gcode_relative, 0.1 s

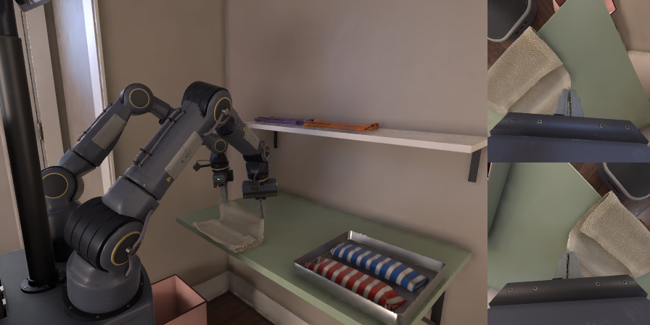R 592 -90 90, 15 0 -99, -69 71 -11, 3. L 593 120 90, 15 1 -99, 70 70 11, 4. Base. Camera -97 -786 489, 64 74 -22, 75 -66 -1

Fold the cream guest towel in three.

T1 G91 G1 X-8.7 Y0.0 Z2.0 A0.0 B-1.3 C0.0 S0.5
T2 G91 G1 X-9.1 Y-0.1 Z1.9 A0.0 B-1.8 C0.0 S0.8
